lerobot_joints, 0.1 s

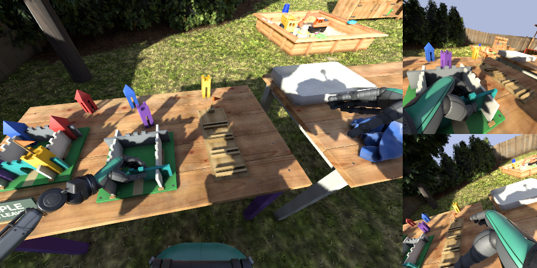R joints -36 57 56 123 110 -55 28, 416 -337 300, 14 81 -57, 98 -18 -1, 96, tips 15 -12 123, 21 106 124, 4 106 125, -13 107 122, -28 104 102. L joints -30 44 9 123 87 -29 2, 382 198 68, 11 -74 -66, -99 -2 -14, 6, tips 19 -39 123, 22 -62 124, 5 -59 122, -13 -69 122, -28 -71 110. Torso joints 224. Base. Head 0 41. Camera 147 0 549, 64 0 -77, 0 -100 0
{"right_j1.pos": -35.6, "right_j2.pos": 57.0, "right_j3.pos": 55.9, "right_j4.pos": 122.6, "right_j5.pos": 109.5, "right_j6.pos": -55.3, "right_j7.pos": 28.2, "right_grip.pos": 100, "right_thumb_x.pos": 15.0, "right_thumb_y.pos": -12.0, "right_thumb_z.pos": 123.1, "right_index_x.pos": 21.1, "right_index_y.pos": 105.7, "right_index_z.pos": 124.2, "right_middle_x.pos": 4.0, "right_middle_y.pos": 106.3, "right_middle_z.pos": 125.3, "right_ring_x.pos": -12.5, "right_ring_y.pos": 106.7, "right_ring_z.pos": 121.6, "right_little_x.pos": -28.1, "right_little_y.pos": 104.4, "right_little_z.pos": 102.2, "left_j1.pos": -30.3, "left_j2.pos": 44.1, "left_j3.pos": 8.6, "left_j4.pos": 123.4, "left_j5.pos": 86.5, "left_j6.pos": -28.6, "left_j7.pos": 1.5, "left_grip.pos": 7, "left_thumb_x.pos": 18.5, "left_thumb_y.pos": -39.0, "left_thumb_z.pos": 123.0, "left_index_x.pos": 21.6, "left_index_y.pos": -61.9, "left_index_z.pos": 123.7, "left_middle_x.pos": 4.6, "left_middle_y.pos": -58.6, "left_middle_z.pos": 122.3, "left_ring_x.pos": -12.5, "left_ring_y.pos": -68.6, "left_ring_z.pos": 121.7, "left_little_x.pos": -27.7, "left_little_y.pos": -70.5, "left_little_z.pos": 109.6, "t1.pos": 223.8, "forward.pos": 0.0, "left.pos": 0.0, "turn_left.pos": 0.0, "pan.pos": -0.1, "tilt.pos": 41.4}

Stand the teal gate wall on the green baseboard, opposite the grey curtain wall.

{"right_j1.pos": -35.6, "right_j2.pos": 57.0, "right_j3.pos": 56.0, "right_j4.pos": 122.6, "right_j5.pos": 109.5, "right_j6.pos": -55.3, "right_j7.pos": 28.3, "right_grip.pos": 100, "right_thumb_x.pos": 14.9, "right_thumb_y.pos": -12.0, "right_thumb_z.pos": 123.1, "right_index_x.pos": 21.1, "right_index_y.pos": 105.6, "right_index_z.pos": 124.3, "right_middle_x.pos": 3.9, "right_middle_y.pos": 106.3, "right_middle_z.pos": 125.3, "right_ring_x.pos": -12.6, "right_ring_y.pos": 106.7, "right_ring_z.pos": 121.6, "right_little_x.pos": -28.1, "right_little_y.pos": 104.3, "right_little_z.pos": 102.2, "left_j1.pos": -30.5, "left_j2.pos": 44.3, "left_j3.pos": 9.0, "left_j4.pos": 124.0, "left_j5.pos": 86.1, "left_j6.pos": -28.7, "left_j7.pos": 2.4, "left_grip.pos": 10, "left_thumb_x.pos": 18.3, "left_thumb_y.pos": -37.8, "left_thumb_z.pos": 122.9, "left_index_x.pos": 21.6, "left_index_y.pos": -63.3, "left_index_z.pos": 123.7, "left_middle_x.pos": 4.6, "left_middle_y.pos": -60.0, "left_middle_z.pos": 122.3, "left_ring_x.pos": -12.5, "left_ring_y.pos": -70.9, "left_ring_z.pos": 121.7, "left_little_x.pos": -27.7, "left_little_y.pos": -72.9, "left_little_z.pos": 109.7, "t1.pos": 223.8, "forward.pos": 0.0, "left.pos": 0.1, "turn_left.pos": 0.0, "pan.pos": -0.1, "tilt.pos": 41.4}
